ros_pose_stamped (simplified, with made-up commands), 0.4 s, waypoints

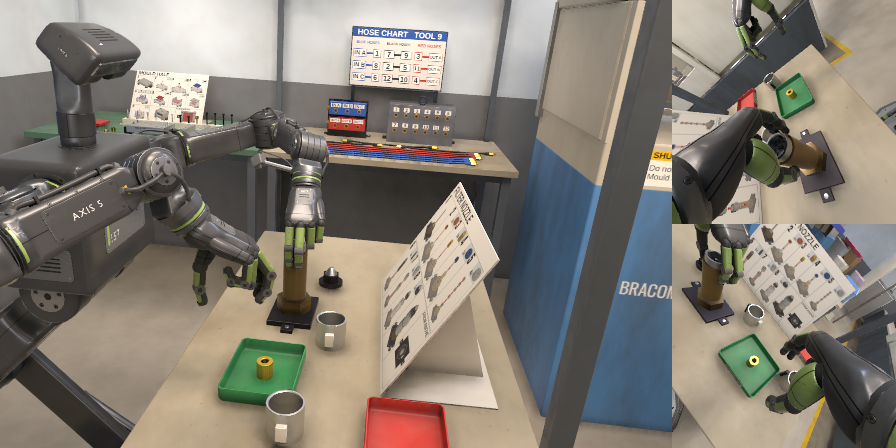R 375 -229 177, 0 0 -100, 92 38 0, 69, tips 15 5 124, 24 88 125, 7 89 125, -10 40 66, -21 39 60. L 430 39 133, 0 0 -100, -11 99 0, 53, tips 15 -13 124, 24 -81 125, 6 -81 125, -10 -40 66, -22 -39 59. Base. Camera 581 -942 572, -7 94 -35, 99 10 6
right_pose: {position: {x: 0.3748, y: -0.2291, z: 0.1771}, orientation: {x: -0.557, y: -0.831, z: 0.000, w: 0.001}}
right_gripper: {position: 0.0689}
right_thumb: {thumb_x: 0.0148, thumb_y: 0.0047, thumb_z: 0.1241}
right_index: {index_x: 0.0241, index_y: 0.0884, index_z: 0.1254}
right_middle: {middle_x: 0.0066, middle_y: 0.0887, middle_z: 0.1254}
right_ring: {ring_x: -0.0102, ring_y: 0.0404, ring_z: 0.0660}
right_little: {little_x: -0.0213, little_y: 0.0393, little_z: 0.0597}
left_pose: {position: {x: 0.4299, y: 0.0395, z: 0.1330}, orientation: {x: -0.053, y: 0.999, z: 0.000, w: 0.001}}
left_gripper: {position: 0.0529}
left_thumb: {thumb_x: 0.0147, thumb_y: -0.0130, thumb_z: 0.1243}
left_index: {index_x: 0.0241, index_y: -0.0808, index_z: 0.1254}
left_middle: {middle_x: 0.0058, middle_y: -0.0811, middle_z: 0.1253}
left_ring: {ring_x: -0.0101, ring_y: -0.0401, ring_z: 0.0658}
left_little: {little_x: -0.0215, little_y: -0.0385, little_z: 0.0593}
base: {forward: 0.0000, left: 0.0000, turn_left: 0.000}

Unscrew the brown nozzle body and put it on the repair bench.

right_pose: {position: {x: 0.3743, y: -0.2292, z: 0.1773}, orientation: {x: -0.556, y: -0.831, z: 0.000, w: 0.001}}
right_gripper: {position: 0.0691}
right_thumb: {thumb_x: 0.0147, thumb_y: 0.0046, thumb_z: 0.1240}
right_index: {index_x: 0.0241, index_y: 0.0889, index_z: 0.1254}
right_middle: {middle_x: 0.0066, middle_y: 0.0892, middle_z: 0.1253}
right_ring: {ring_x: -0.0104, ring_y: 0.0400, ring_z: 0.0655}
right_little: {little_x: -0.0215, little_y: 0.0400, little_z: 0.0582}
left_pose: {position: {x: 0.4296, y: 0.0384, z: 0.1327}, orientation: {x: 0.378, y: 0.926, z: 0.001, w: 0.002}}
left_gripper: {position: 0.0528}
left_thumb: {thumb_x: 0.0146, thumb_y: -0.0132, thumb_z: 0.1243}
left_index: {index_x: 0.0237, index_y: -0.0812, index_z: 0.1254}
left_middle: {middle_x: 0.0058, middle_y: -0.0812, middle_z: 0.1253}
left_ring: {ring_x: -0.0102, ring_y: -0.0410, ring_z: 0.0652}
left_little: {little_x: -0.0213, little_y: -0.0388, little_z: 0.0595}
base: {forward: -0.0007, left: -0.0002, turn_left: 0.000}
